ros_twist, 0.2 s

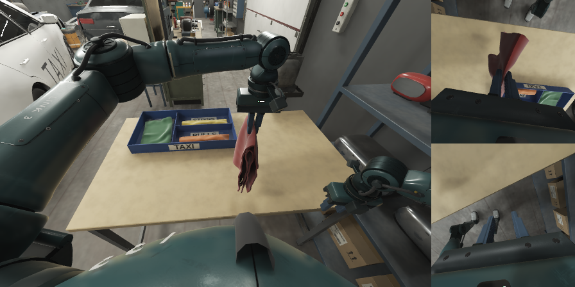R 377 -316 132, 6 -1 -100, 5 -100 1, 36. L 485 -32 328, 0 0 -100, -14 99 0, 8. Base. Head 10 45. Camera 109 15 629, 70 12 -71, 17 -98 0

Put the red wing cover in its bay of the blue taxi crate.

right_twist: {linear: {x: 0.000, y: 0.000, z: 0.000}, angular: {x: 0.00, y: 0.00, z: 0.00}}
right_gripper: {position: 0.036}
left_twist: {linear: {x: 0.000, y: 0.000, z: 0.000}, angular: {x: 0.00, y: 0.00, z: -0.01}}
left_gripper: {position: 0.004}
cmd_vel: {linear: {x: 0.037, y: 0.158}, angular: {z: -0.44}}
head: {pan: 0.00, tilt: 0.00}
